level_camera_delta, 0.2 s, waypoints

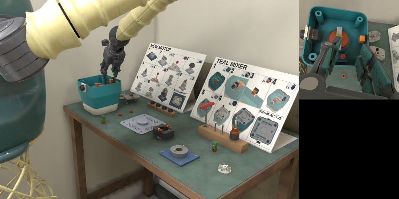R -184 379 1368, -28 79 55, 89 0 46, 40. Camera 1383, 0 35 94, 100 0 0

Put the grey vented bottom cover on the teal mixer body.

R514498490500518500528
